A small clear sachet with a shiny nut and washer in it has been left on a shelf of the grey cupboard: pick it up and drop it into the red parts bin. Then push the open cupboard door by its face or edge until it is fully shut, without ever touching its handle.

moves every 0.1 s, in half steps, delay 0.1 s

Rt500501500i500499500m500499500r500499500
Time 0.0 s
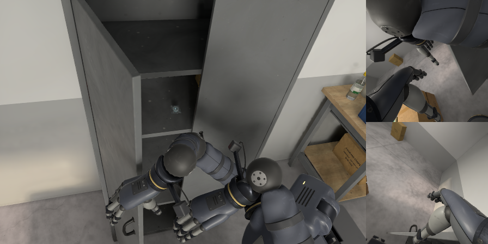C546 R489674333500600500403500475096t515488623i521606624m504606625r487607622l472604602e527680397 L529667328500600500597500525096t515512623i521394624m504394625r487393622l472396602e588655271

R506492500497496500500t500509501i500491501m500491500r500491500l500493504
R514480501494490500500t500507502i500495501m500496500r500493500l500495503e513488515
R525466505489482499500t500519503i500490502m500493500r500492500l500494503e522478526
R535454507485474497500t500504500i500496500m500495500e525478529
R538446507482470497500r500497500l500498501
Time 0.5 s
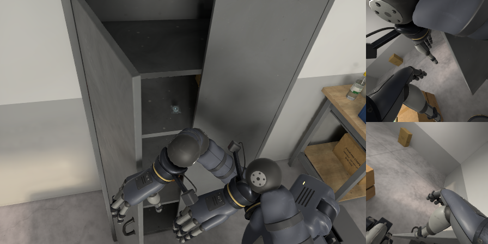C546 R494668333502600493407499462078t515503626i521594626m504598625r488597622l472597606e531676401 L529667328500600500597500525096t515512623i521394624m504394625r487393622l472396602e588655271

R539444506480470498500t500499500i500500499m500498500
R539444506482470497500t500518500i500491501m500494500
R538446507480470496500t500499499i500501500m500499500
R538448510480468496500i500502500
R537450513480468498500t500489499i500505499
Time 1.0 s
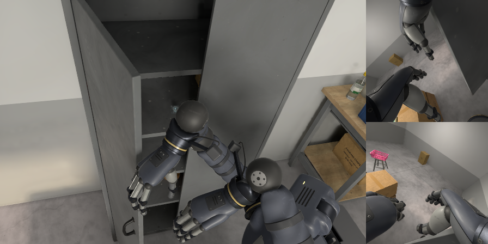C546 R505652335509597476422492438075t515504625i521593626m504594625r488596622l472597606e533674404 L529667328500600500597500525096t515512623i521394624m504394625r487393622l472396602e588655271

R537454516480470498500
R535458520479470497500
R534460521479470497500
R531462524480470496500
R531464524480470496500
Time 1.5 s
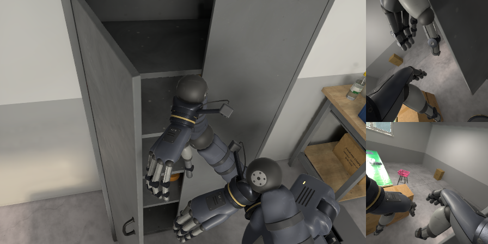C546 R515640340520590462442479421081t515499624i521595625m504594625r488596622l472597606e533675406 L529667328500600500597500525096t515512623i521394624m504394625r487393622l472396602e588655271

R531468527480470496500
R527474529479470494500
R524480532479470494500
R521486537479470494500
R521490540479470494500
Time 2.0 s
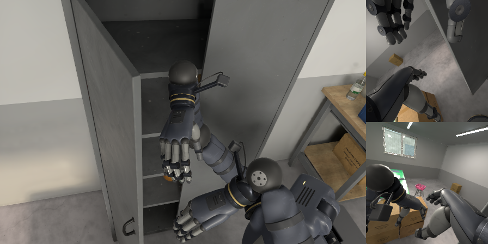C546 R523633348536581453465465413081t515499624i521595625m504594625r488596622l472597606e530679409 L529667328500600500597500525096t515512623i521394624m504394625r487393622l472396602e588655271

R519496541481470493500
R518500543481470493500
R516506547479468491500
R515512548481468493500
R513516552482470492500
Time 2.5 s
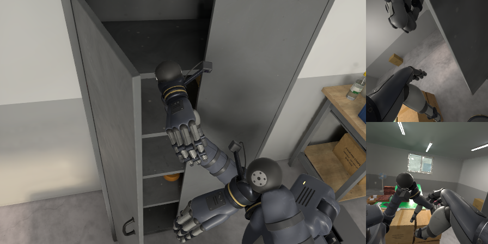C546 R528634360555568452488450414081t515499625i521595625m504595625r488596622l472597606e524689413 L529667328500600500597500525096t515512623i521394624m504394625r487393622l472396602e588655271

R513520552482470492500
R513526555481468493500
R512530558482468494500
R510532558482468494500
R508536559483468496500
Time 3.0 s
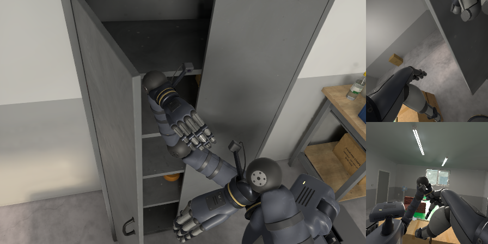C546 R532640376572556460508435424081t515499625i521595625m504595625r488596622l472597606e517705416 L529667328500600500597500525096t515512623i521394624m504394625r487393622l472396602e588655271

R509538560483468499500
R509540560483466499500
R508540562483466499500
R506542563484466500500
R505542561483468501500e484550472
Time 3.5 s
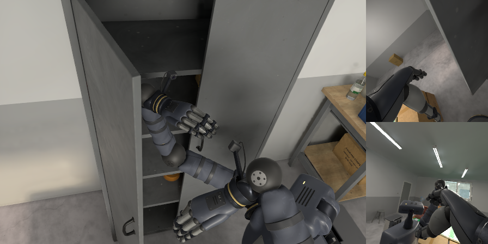C546 R535651394583550475528424442081t515499625i521595625m504595625r488596622l472597606e514721416 L529667328500600500597500525096t515512623i521394624m504394625r487393622l472396602e588655271

R504542560483468504500e483542462
R501542560484468506500e486540456
R501542560484468506500e486532449
R498544559482466507500
R498544559482466507500e491522455
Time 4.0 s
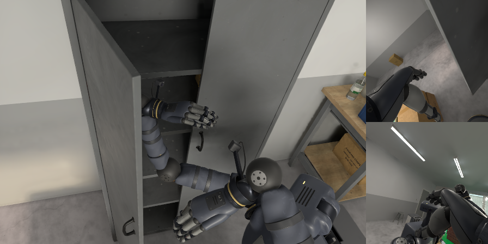C546 R535663411586551492546418467081t515499625i521595625m504595625r488596622l472597606e510731405 L529667328500600500597500525096t515512623i521394624m504394625r487393622l472396602e588655271

R495542559482468507500e494520456
R494542558482470510500e495510460
R491544557482468510500e495506454
R488544557482468510500e498508457
R487540553485472510500
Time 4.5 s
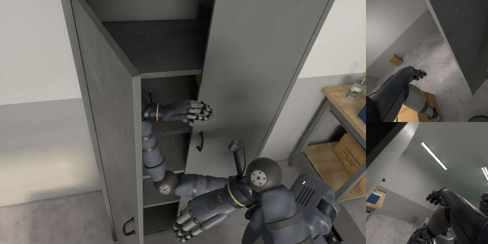C546 R533676428581558507558419497081t515499625i521595625m504595625r488596622l472597606e508735394 L529667328500600500597500525096t515512623i521394624m504394625r487393622l472396602e588655271

R488536544487476509500e499500472
R492524531491482505500
R498510513497492503500
hold
hold
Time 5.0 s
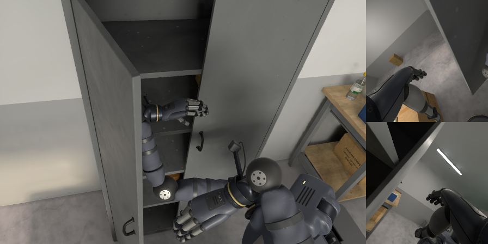C546 R531681435577562513561422510081t515499625i521595625m504595625r488596622l472597606e508735390 L529667328500600500597500525096t515512623i521394624m504394625r487393622l472396602e588655271

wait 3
R502498499
hold
hold
R500500503498498501500
R495508512496494501500
R487516524490490501500
